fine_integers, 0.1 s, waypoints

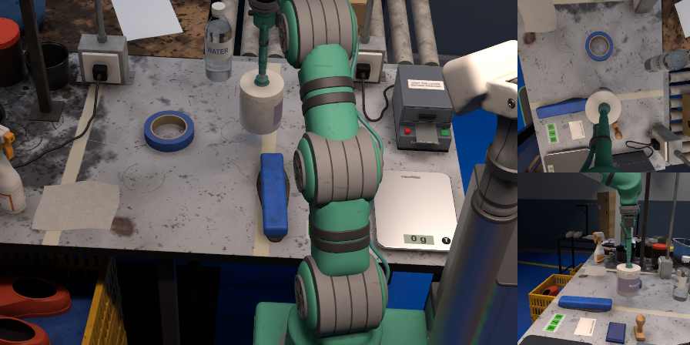R 196 -625 973, 0 -6 -100, 6 -100 5, 0. Camera 186 786 2133, 0 -70 -71, -100 -4 3
19636,-62467,97329,30853,924,-71,0

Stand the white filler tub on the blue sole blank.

18218,-55573,97546,31038,905,70,0
